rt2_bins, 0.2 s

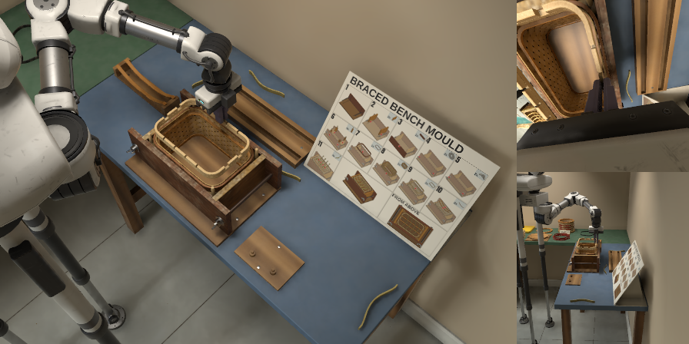R 630 68 184, 0 -1 -100, 98 20 0, 5. Base. Camera 219 -701 1264, 30 45 -84, 82 -57 -1

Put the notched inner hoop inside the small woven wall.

0 128 128 119 129 129 128 255 128 128 128
